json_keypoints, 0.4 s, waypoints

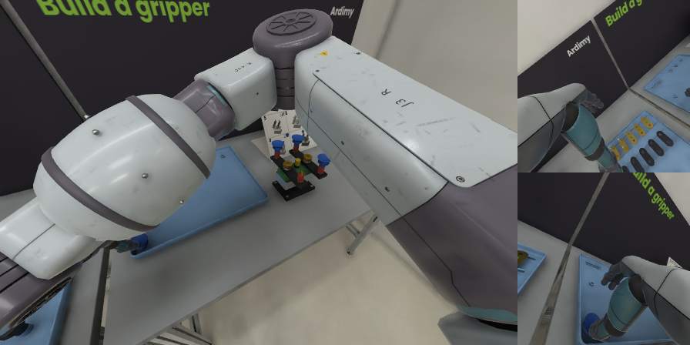R 543 208 70, 30 -4 -95, 94 -14 30, 84, tips 21 5 153, 33 110 155, 9 110 154. L 506 547 357, 0 0 -100, -100 0 0, 119, tips 21 14 152, 30 -130 154, 6 -130 154. Base. Head -15 42. Camera 238 -22 445, 72 -19 -67, -26 -97 0
{"right": {"points": [507.3, 213.3, 184.2, 494.3, 215.6, 54.0, 592.7, 200.7, 85.9], "thumb": [21.4, 5.4, 153.4], "index": [33.5, 110.1, 154.7], "middle": [9.0, 110.4, 154.4]}, "left": {"points": [505.9, 547.1, 476.7, 436.6, 547.1, 356.6, 575.6, 547.1, 356.9], "thumb": [21.4, 13.5, 151.9], "index": [29.9, -129.6, 153.6], "middle": [5.7, -130.1, 154.5]}, "base": [0.0, 0.0, 0.000], "head": [-0.260, 0.728]}

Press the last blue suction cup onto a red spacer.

{"right": {"points": [524.9, 210.6, 182.6, 511.9, 212.9, 52.3, 610.4, 198.0, 84.3], "thumb": [21.2, 6.0, 153.3], "index": [33.4, 110.3, 154.5], "middle": [9.0, 110.7, 154.4]}, "left": {"points": [504.9, 547.0, 477.6, 435.4, 547.0, 357.6, 574.4, 547.0, 357.6]}, "base": [-0.1, -0.2, 0.000], "head": [-0.258, 0.727]}
